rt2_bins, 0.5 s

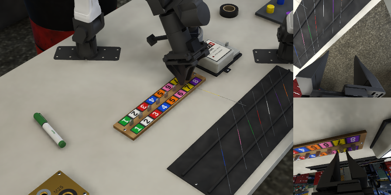R 210 -9 31, 28 37 -89, -78 62 1, 22. L 398 294 108, -6 -2 -100, 3 100 -2, 75. Camera 1153 -34 818, -74 -6 -67, -6 100 -2

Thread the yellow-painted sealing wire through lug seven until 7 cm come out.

0 118 114 125 127 129 129 180 128 128 128 128 128 128 0
